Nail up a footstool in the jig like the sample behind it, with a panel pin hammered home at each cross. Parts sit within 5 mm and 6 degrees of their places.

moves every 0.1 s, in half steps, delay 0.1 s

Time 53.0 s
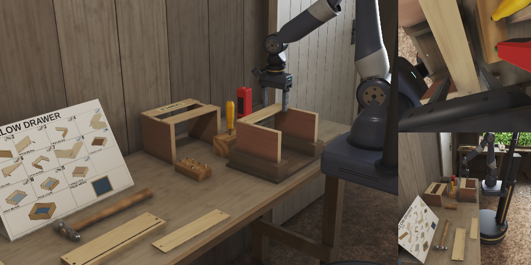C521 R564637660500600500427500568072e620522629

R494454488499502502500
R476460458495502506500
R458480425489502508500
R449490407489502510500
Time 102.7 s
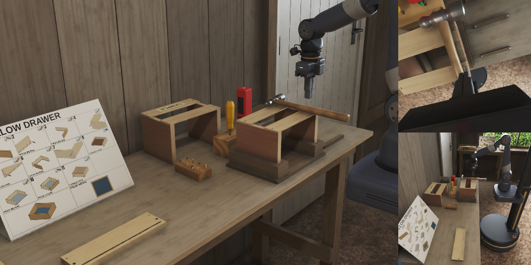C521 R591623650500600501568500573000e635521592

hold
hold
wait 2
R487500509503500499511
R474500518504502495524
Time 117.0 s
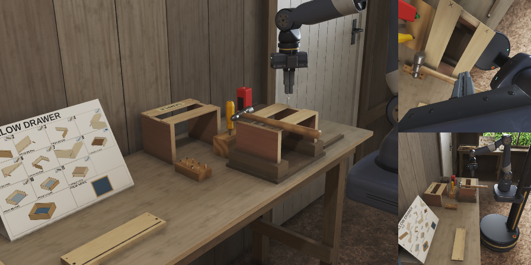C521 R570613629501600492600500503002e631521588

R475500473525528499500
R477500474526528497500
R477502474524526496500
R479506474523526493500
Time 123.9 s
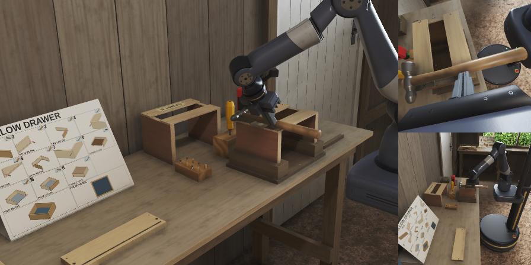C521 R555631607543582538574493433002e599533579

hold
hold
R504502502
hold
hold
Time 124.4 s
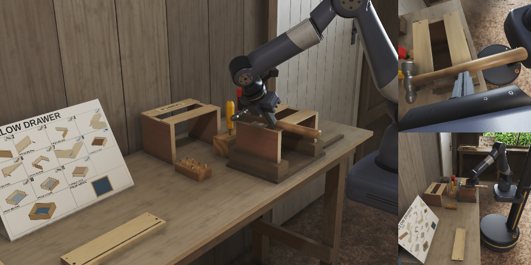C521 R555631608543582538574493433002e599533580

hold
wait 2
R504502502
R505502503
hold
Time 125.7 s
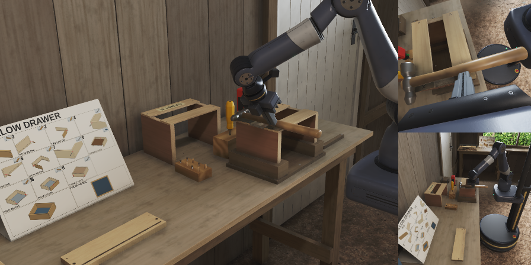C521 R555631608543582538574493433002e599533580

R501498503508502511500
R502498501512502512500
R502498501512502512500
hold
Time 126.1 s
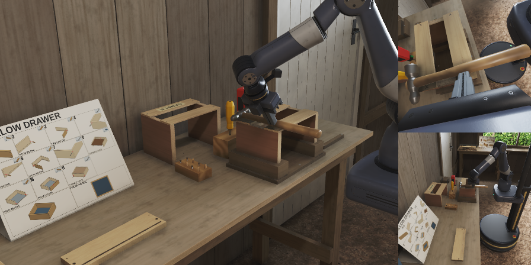C521 R555631608538582542573501432002e601532579

R502498501501502503500
hold
hold
hold
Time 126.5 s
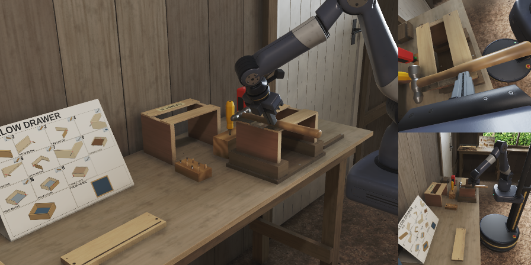C521 R555630608536582544572505431002e602531578

R503502504
R503504504
R504502502
hold
hold
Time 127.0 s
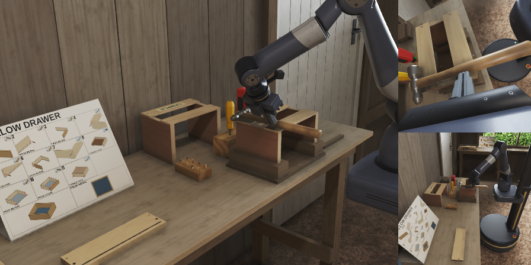C521 R555631608536582544572505431002e602531578

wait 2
R502498501
R502496501501500498500
R503496499500498491500
R503498499499498484500
R503498499500498482500
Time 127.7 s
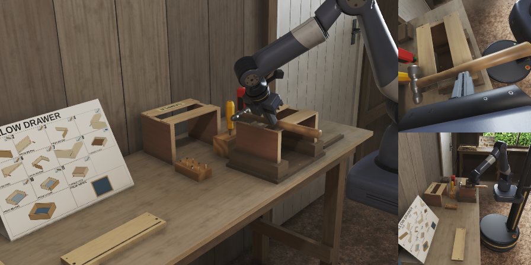C521 R555631608538581544573503431002e601532578

R503498499500498482500
R502498501499498488500
hold
hold
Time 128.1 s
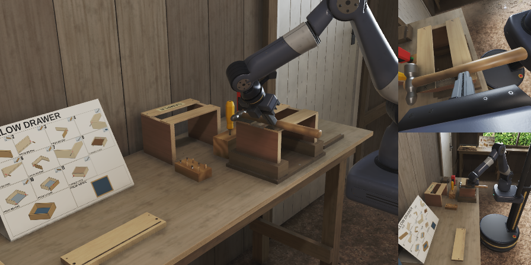C521 R555630608547576544573493432002e596535578

hold
hold
R502500501
R504502502
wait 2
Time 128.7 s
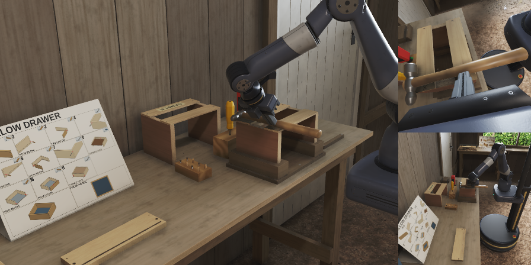C521 R555631608547576544573493432002e596535578

hold
hold
hold
R502500501
R502502501
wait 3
R503500499500500500510
hold
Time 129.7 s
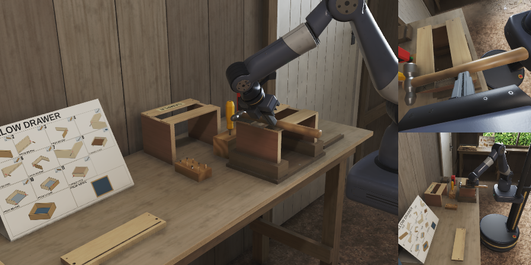C521 R555631608547576544573493432002e595535578

hold
hold
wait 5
R502494501
R502490501
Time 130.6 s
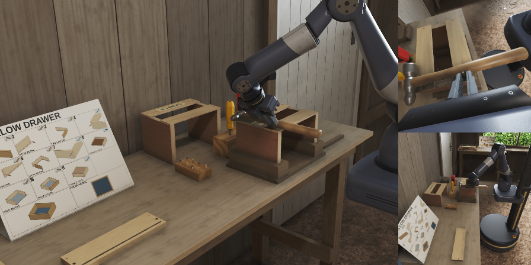C521 R555631608548576544573493432012e595535578

R504486502
R504486502499500502500
R505490504490500513500
R506494505480502524488
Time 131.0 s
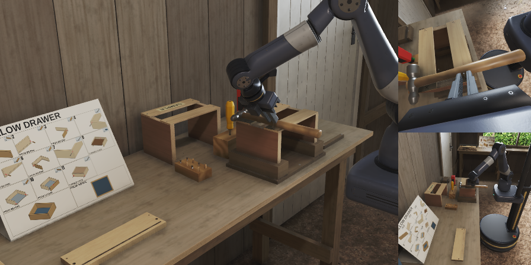C521 R555629608546578543574494433012e597534578

R508494506476502528500
R507496503476502528500
R505496503476502528500
R506496505476502528500
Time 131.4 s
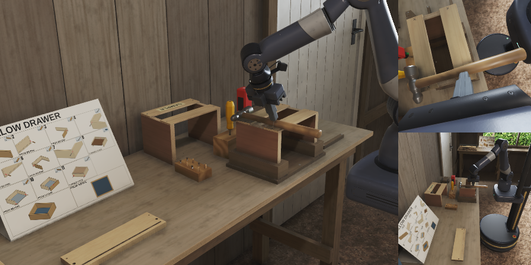C521 R556628609527593525573497432000e611527582

R506496505476502528500
R506496505476502528500
R506496505476500528500
R506496505477500525500
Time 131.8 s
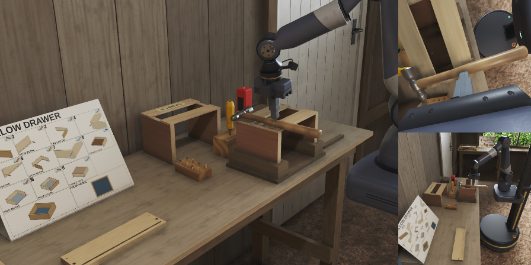C521 R557627610509599509573500432000e619524583

R503498504486502515500
hold
hold
hold
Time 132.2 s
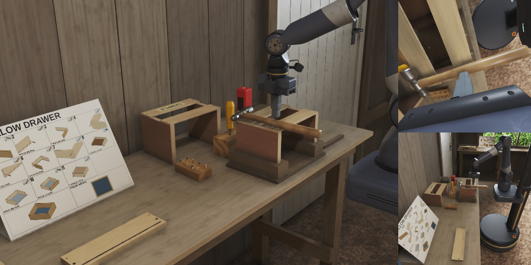C521 R557627611499600500572501431000e624522584

hold
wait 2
R494500490
R485502484
R490504489
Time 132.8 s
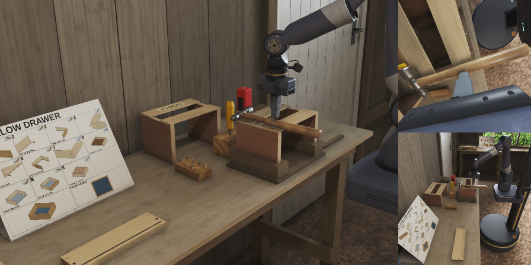C521 R556627609500600500573501431000e624523584

R499506497
hold
hold
hold
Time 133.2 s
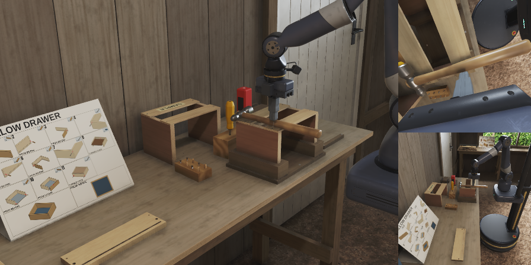C521 R555628609500600500572501431000e623523584

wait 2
R502502501
R499504502
R499504502
R502502501
R503502499
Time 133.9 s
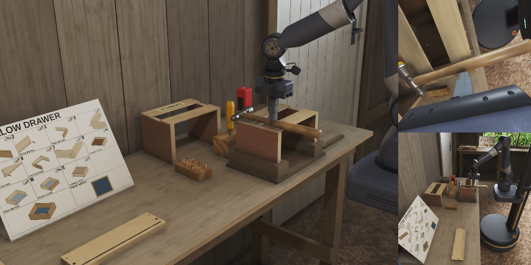C521 R555629609500600500572501431000e622523584

hold
hold
hold
hold
R502502501
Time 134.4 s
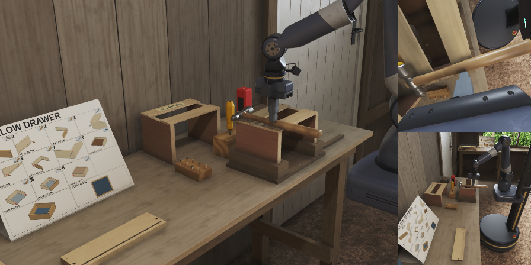C521 R555629609500600500572501431000e622523584

hold
hold
R502502501
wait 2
R500504500
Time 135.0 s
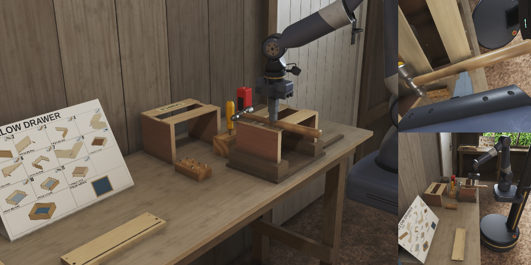C521 R555629609500600501572501431000e622523584

hold
R499504497
R499504497
R499504497
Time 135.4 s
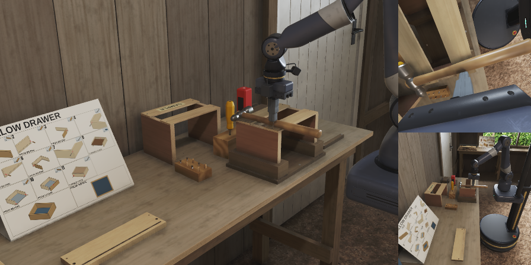C521 R555629609500600501572501431000e622523584

R499504497
R499504497
hold
hold
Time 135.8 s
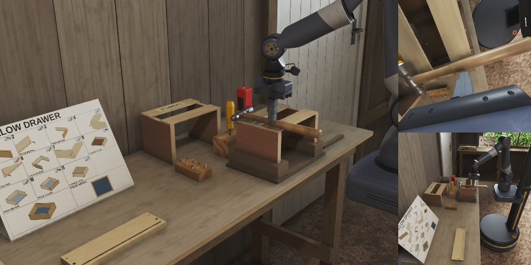C521 R554629608499600501572501431000e621523584

hold
R503506499
R503508499
R504510500
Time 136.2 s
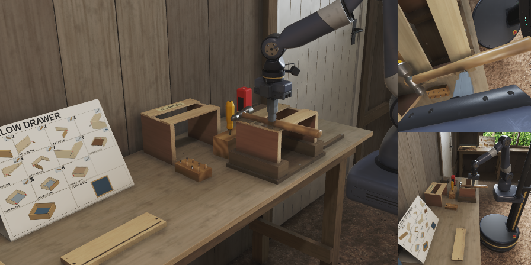C521 R554629608499600501573501431000e621523584

R504512500
hold
hold
hold
hold
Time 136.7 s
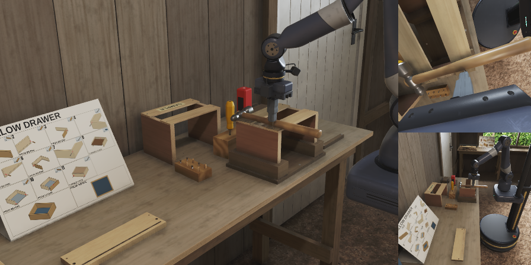C521 R554629608499600501573501431000e621523584

hold
R503516499
R503518499
hold
hold
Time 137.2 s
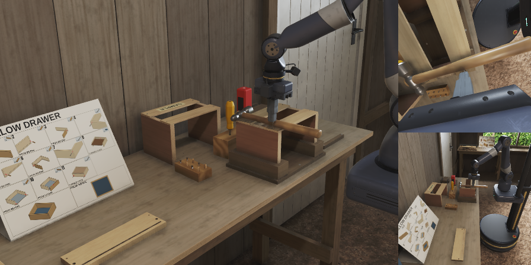C521 R554629608499600501573501431000e621523584

R504522500
R504526500
hold
hold
R504528500
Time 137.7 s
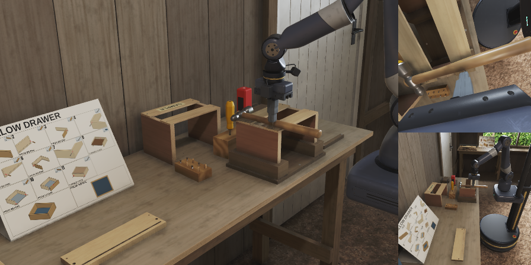C521 R554629608499600501573502431000e621523584

R504532500
R499500502500500500510
R499502502500500500505
hold
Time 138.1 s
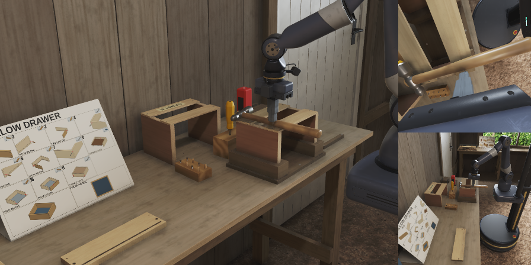C521 R554629608499600501573501431003e622523584

hold
hold
hold
hold
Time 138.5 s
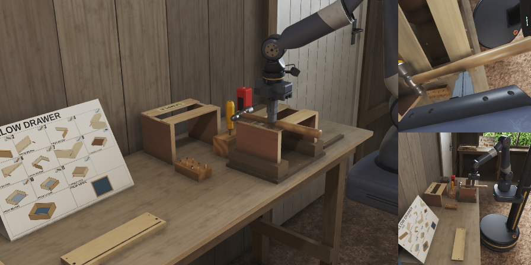C521 R554629608499600501573502431000e621523584

hold
hold
R503518499
R504534500
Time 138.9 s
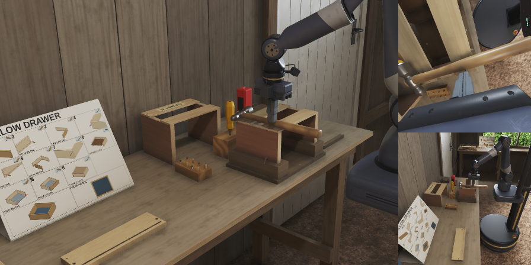C521 R554629608499600501573502431000e621523584

R504526500
hold
hold
hold
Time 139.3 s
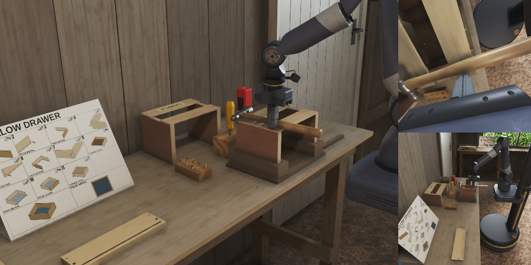C521 R554634608499600501573502431000e619524585

R500482500
R500468500
R509468509
R519476520498500499500
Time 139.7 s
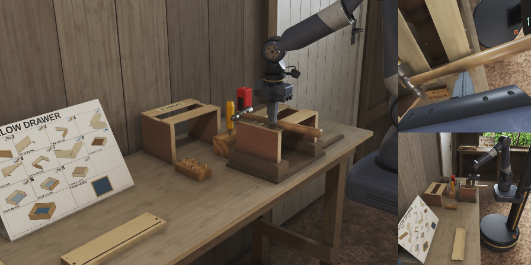C521 R554630608499600501573502431000e621523584

R528486533
R532496540
R534502540498500499500
R530502534
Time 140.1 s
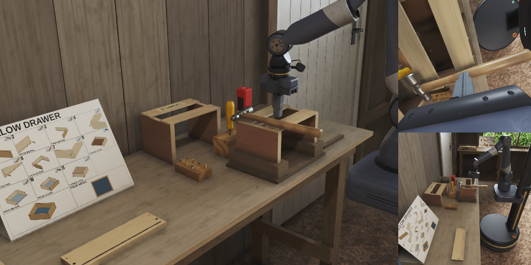C521 R560628615499600500573501431000e625522585

R519502520
hold
hold
R500498500
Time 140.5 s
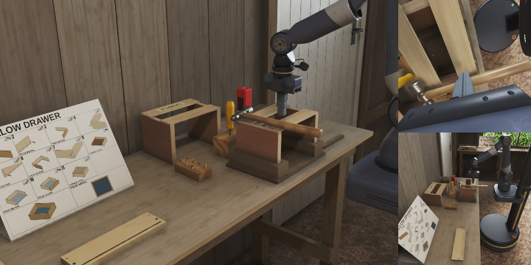C521 R563628619500600500573500431000e626522586

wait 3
R502500501
hold
hold
R500500500
hold
R502500501
hold
R502502501
R499518497
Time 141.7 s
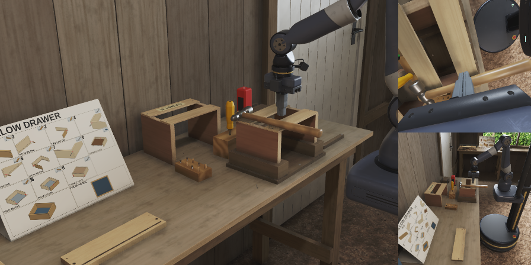C521 R563628619500600500573500431000e626522586

R498534495
R494528493
R491514491500498500500
R492504489
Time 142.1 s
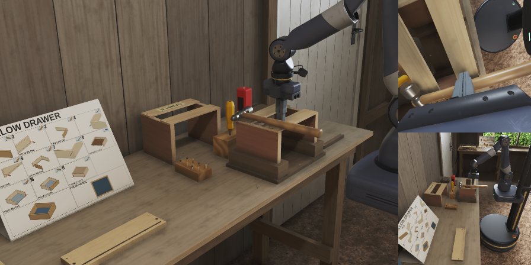C521 R562633618500600500572500431000e623523588

R495500491
R498500495
hold
hold
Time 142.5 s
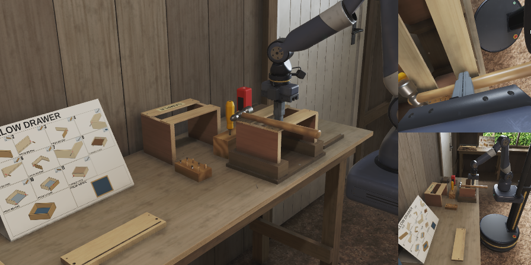C521 R561634616500600500573500432000e622524588

R502498501
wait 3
R508482506
R515466516
R517458535503492499500
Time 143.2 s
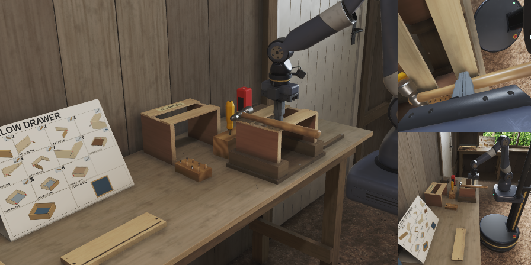C521 R561633617500600500573500432000e623523587

R515460552504482497506
R514474569506474496500
R511490578509470495505
R512498583509468495500
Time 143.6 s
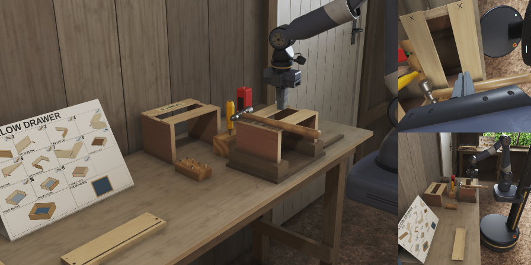C521 R564625627501600503581501441002e626523588

R512498583509466495504
R511496580509466495500
R511496580509466495503
R510498582509466495500
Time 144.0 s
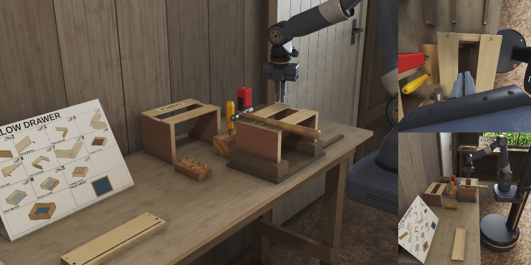C521 R566624645503600509593501463006e623524594

R509498584510466498503
R508498581512468499500
R510498582512468499500
R509500579509466500500
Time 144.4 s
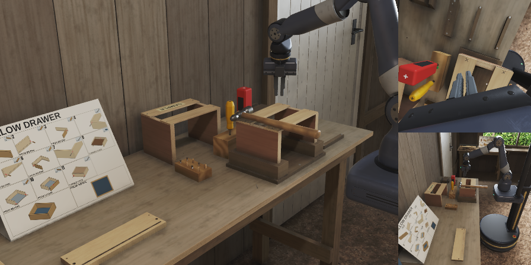C521 R568624664502599517599500488009e621527601

R508506577509466500500
R506518571510466502500
R507530565510466502504
R507542561512468503500
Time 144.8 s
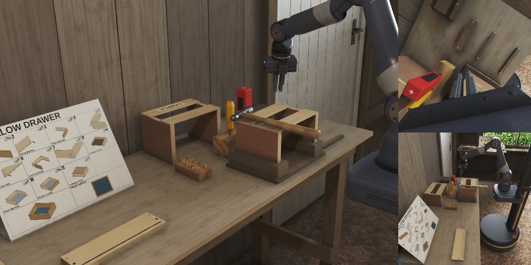C521 R569626681496597523599501514009e620530609

R504552557511468505505
R504556553509466504500
R503558550509466504500
R503558550509466504500
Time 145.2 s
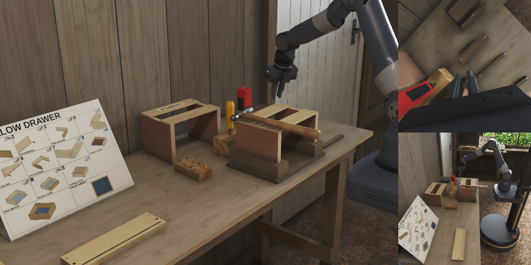C521 R570637694487595528592502538014e618536618

R503556550509466504503
R502556552508466506500
R504556548508468506500
R504548542509472504500
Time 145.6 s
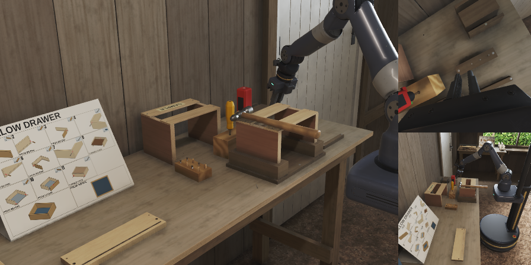C521 R570650705476593529579502561017e617544630

R502536532507478503500
R501518516504488502500
R502504505
hold
